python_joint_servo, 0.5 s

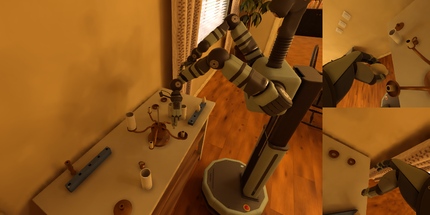R joints 142 17 35 108 64 -6 29, 523 -241 1094, 0 0 -100, 71 -71 0, 68, tips 13 -1 104, 20 79 105, 6 80 105, -8 34 55. L joints 125 -8 22 84 70 -45 77, 497 222 1021, -1 1 -100, 27 -96 -1, 25, tips 12 -20 104, 20 -58 106, 6 -57 105, -9 -36 47. Torso joints 794. Base. Camera 363 905 1642, 23 -77 -60, -96 -27 -2
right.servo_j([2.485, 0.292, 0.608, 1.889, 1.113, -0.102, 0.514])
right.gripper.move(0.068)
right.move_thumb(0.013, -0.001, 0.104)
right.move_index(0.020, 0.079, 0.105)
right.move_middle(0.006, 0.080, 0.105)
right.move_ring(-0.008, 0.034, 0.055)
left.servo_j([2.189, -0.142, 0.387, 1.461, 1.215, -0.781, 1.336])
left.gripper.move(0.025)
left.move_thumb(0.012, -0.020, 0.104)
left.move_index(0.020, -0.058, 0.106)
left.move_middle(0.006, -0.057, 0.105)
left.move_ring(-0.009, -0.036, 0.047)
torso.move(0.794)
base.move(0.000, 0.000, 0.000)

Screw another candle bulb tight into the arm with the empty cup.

right.servo_j([2.486, 0.290, 0.609, 1.887, 1.114, -0.105, 0.513])
right.gripper.move(0.069)
right.move_thumb(0.012, -0.002, 0.104)
right.move_index(0.020, 0.080, 0.105)
right.move_middle(0.006, 0.081, 0.105)
left.servo_j([2.099, -0.205, 0.254, 1.272, 1.222, -1.319, 1.836])
left.gripper.move(0.010)
left.move_thumb(0.014, -0.036, 0.100)
left.move_index(0.019, -0.050, 0.104)
left.move_middle(0.005, -0.050, 0.103)
